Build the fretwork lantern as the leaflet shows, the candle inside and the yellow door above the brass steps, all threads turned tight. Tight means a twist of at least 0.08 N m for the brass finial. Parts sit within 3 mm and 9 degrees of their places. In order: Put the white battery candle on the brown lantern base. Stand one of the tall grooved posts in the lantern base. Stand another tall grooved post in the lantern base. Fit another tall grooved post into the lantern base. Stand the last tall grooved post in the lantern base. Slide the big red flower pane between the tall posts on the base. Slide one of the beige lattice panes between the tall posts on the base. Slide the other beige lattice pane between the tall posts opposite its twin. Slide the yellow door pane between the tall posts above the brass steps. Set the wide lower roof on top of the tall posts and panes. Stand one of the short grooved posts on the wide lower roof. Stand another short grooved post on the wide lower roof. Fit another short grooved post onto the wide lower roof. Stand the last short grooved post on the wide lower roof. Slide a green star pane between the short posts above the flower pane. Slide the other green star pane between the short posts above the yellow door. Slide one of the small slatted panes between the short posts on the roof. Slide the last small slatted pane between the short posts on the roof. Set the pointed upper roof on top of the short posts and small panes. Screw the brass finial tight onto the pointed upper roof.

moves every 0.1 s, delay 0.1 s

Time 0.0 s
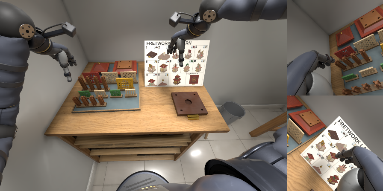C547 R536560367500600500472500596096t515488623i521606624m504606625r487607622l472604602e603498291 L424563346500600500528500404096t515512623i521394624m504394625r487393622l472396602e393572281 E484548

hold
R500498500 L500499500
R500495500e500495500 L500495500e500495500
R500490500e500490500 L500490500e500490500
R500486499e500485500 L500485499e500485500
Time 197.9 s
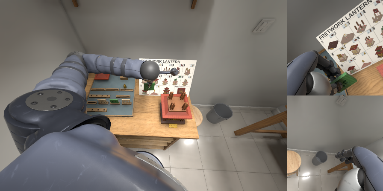C555 R628557290500600500557500582096t515488623i521606624m504606625r487607622l472604602e611496190 L511615351500600500505500400001t515463624i524446625m507448625r490457556l478458551e434575345 E535556

L553486496e557479513
L552488496e555471510
L553491495e553467506
L550499495e549470501
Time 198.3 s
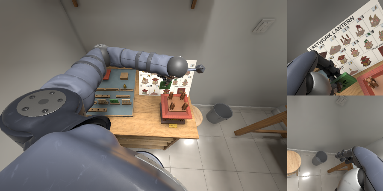C555 R628557290500600500557500582096t515488623i521606624m504606625r487607622l472604602e611496190 L534609349500600500504500400001t515463624i524446625m507448625r490457556l478458551e459568350 E535556

L543508496e542482496
L531516498e530496494
L516520499e516506495
L505517500t501486495m499508496
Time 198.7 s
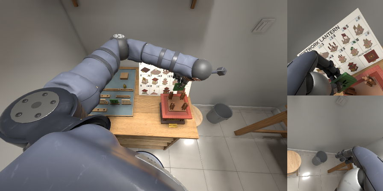C555 R628557290500600500557500582096t515488623i521606624m504606625r487607622l472604602e611496190 L552612347499600500504500400001t515463624i524446625m507448625r490457556l478458551e477560349 E535556

hold
hold
hold
hold
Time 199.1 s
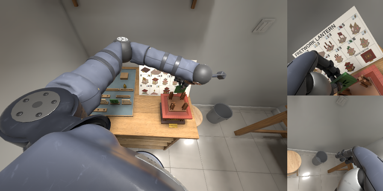C555 R628557290500600500557500582096t515488623i521606624m504606625r487607622l472604602e611496190 L554616347500600500504500400001t515463624i524446625m507448625r490457556l478458551e479562348 E535556

L500501500501503500500
L499502501502505499500
L499503502502506499500
L499503501501507499500
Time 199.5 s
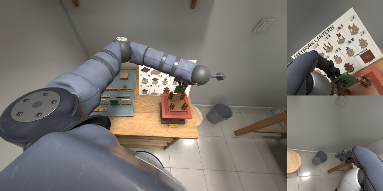C555 R628557290500600500557500582096t515488623i521606624m504606625r487607622l472604602e611496190 L553617347500600501500501400001t515463624i524446625m507448625r490457556l478458551e477562349 E535556

L500505501
L500508500501502500500
L500510500
L500509500500500500500
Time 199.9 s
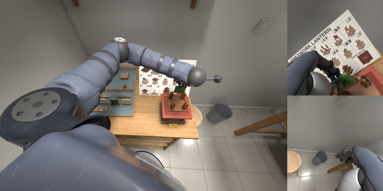C555 R628557290500600500557500582096t515488623i521606624m504606625r487607622l472604602e611496190 L554619348501600503494503400001t515463624i524446625m507448625r490457556l478458551e476563349 E535556

L499506500
L499502500
hold
hold
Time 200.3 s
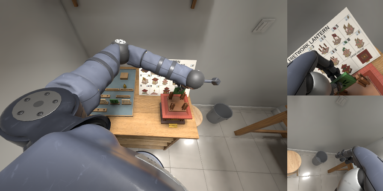C555 R628557290500600500557500582096t515488623i521606624m504606625r487607622l472604602e611496190 L553622348501600503494503400001t515463624i524446625m507448625r490457556l478458551e476564349 E535556

L501507500
L501515500
L500522500e501508498
L499524501
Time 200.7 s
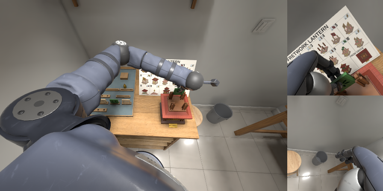C555 R628557290500600500557500582096t515488623i521606624m504606625r487607622l472604602e611496190 L554625348501600503494503400001t515463624i524446625m507448625r490457556l478458551e476566348 E535556

L499521501
L500515499
L500511499
L500509500
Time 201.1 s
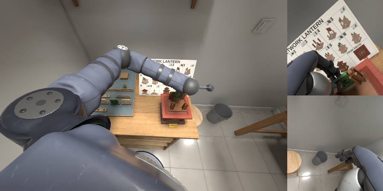C555 R628557290500600500557500582096t515488623i521606624m504606625r487607622l472604602e611496190 L554634348501600503494503400001t515463624i524446625m507448625r490457556l478458551e476570347 E535556

L500505500
hold
hold
Lt501493498i499503499m499504498
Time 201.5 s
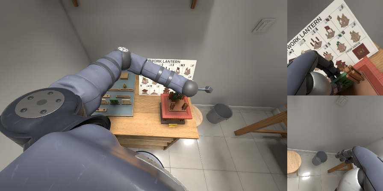C555 R628557290500600500557500582096t515488623i521606624m504606625r487607622l472604602e611496190 L554636348501600503494503400001t515463624i524446625m507448625r490457556l478458551e477571347 E535556

Lt499500500i500501500m500501500
Lt500501500i500498500m500498500
Lt500502500i500497500m500497500
Lt500503500i500496500m500496500
Lt500505500i500494500m500492500r500501502l500501501
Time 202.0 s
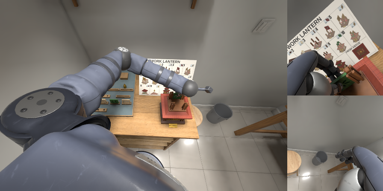C555 R628557290500600500557500582096t515488623i521606624m504606625r487607622l472604602e611496190 L554636348501600503494503400005t515465625i524445625m507445625r490457556l478458551e476571347 E535556

Lt500503500i500495500r500500504l501502505
Lr500501504l500501504
Li500498500r500503504l501502504
Lr500502504l501501504
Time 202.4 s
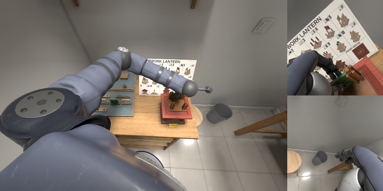C555 R628557290500600500557500582096t515488623i521606624m504606625r487607622l472604602e611496190 L554636348501600503494503400016t515469625i524439625m507438625r490458560l478460554e476571347 E535556

L500494500m499500500r500501505l501501504
L500483500
L498472500t500502500i500497500m500497500e497484505
L493465501m500497500r500500501l500500501e492480507
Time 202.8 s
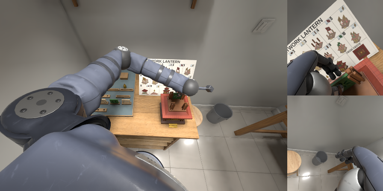C555 R628557290500600500557500582096t515488623i521606624m504606625r487607622l472604602e611496190 L554633348501600503494503400017t515469625i524438625m506437625r490460565l479461559e476570347 E535556

L483469502499500499500e481483508
L468481503499499497500e465490508
L455496505499498497500e453497506
L448508506499498497500e445501503
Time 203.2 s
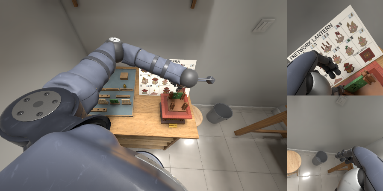C555 R628557290500600500557500582096t515488623i521606624m504606625r487607622l472604602e611496190 L546621349503600502494502400021t515471625i524435625m506435625r490460566l479461560e467563351 E535556

L447516506499499496500e443504498
L447520505500499496500e441503494
L448520505500498496500
L448521504499498497500
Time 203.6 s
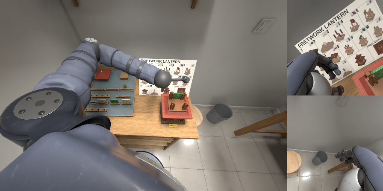C555 R628557290500600500557500582096t515488623i521606624m504606625r487607622l472604602e611496190 L524626351509600502496502400021t515471625i524435625m506435625r490460566l479461560e444564350 E535556

L448521505499499497500
L448520505500499496500
L448520505500498496500
L447521505499498496500
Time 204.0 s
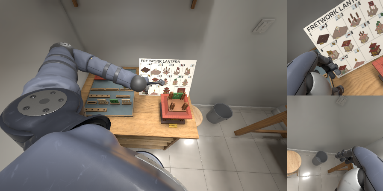C555 R628557290500600500557500582096t515488623i521606624m504606625r487607622l472604602e611496190 L502635353515599501499502400021t515471625i524435625m506435625r490460566l479461560e419564342 E535556

L448521505499499496500
L448520505500499496500
L448520505500498497500
L448520506500498497500
